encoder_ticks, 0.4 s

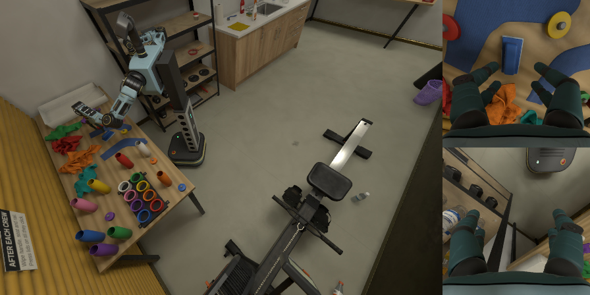R joints 57 94 -55 136 93 -90 -48, 329 -329 1050, 0 0 -100, 0 100 0, 112, tips 19 -66 131, 19 66 131, -19 66 131, -19 -66 131. L joints 40 47 -40 89 58 -98 13, 499 314 921, -2 0 -100, -98 21 2, 54, tips 19 36 130, 19 -35 131, -19 -35 131, -19 35 131. Torso joints 770. Base. Camera -594 1114 1869, 8 -55 -83, -100 -6 -5
2701,3119,1418,3591,3105,1025,1503,112,19,-66,131,19,66,131,-19,66,131,-19,-66,131,2505,2580,1593,3059,2712,934,2198,54,19,36,130,19,-35,131,-19,-35,131,-19,35,131,770,0,0,2048

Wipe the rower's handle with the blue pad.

2701,3120,1418,3591,3106,1026,1503,112,19,-66,131,19,66,131,-19,66,131,-19,-66,131,2506,2547,1562,2989,2683,992,2095,59,19,38,131,19,-38,131,-19,-38,131,-19,38,131,770,0,0,2048
